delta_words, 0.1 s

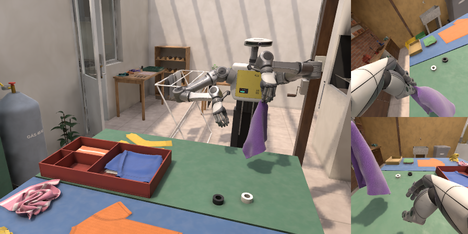R 341 571 1482, 50 82 -28, -49 0 -87, 39, tips 14 23 134, 25 79 135, 6 79 135, -12 79 132. L 492 362 1292, 0 100 0, -6 0 100, 0, tips 17 -40 135, 27 -53 135, 6 -54 136, -12 -51 132. Base. Camera 1595, 1 34 94, 100 -2 0

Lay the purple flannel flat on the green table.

R right 7 down 1 near 2 tipnear 3 cw 3 tipright 6 open 1t500500500i500501500m500501500r501501500 L left 7 up 4 near 6 ccw 4t505462482i493518491m499513493r500499500 B500500500
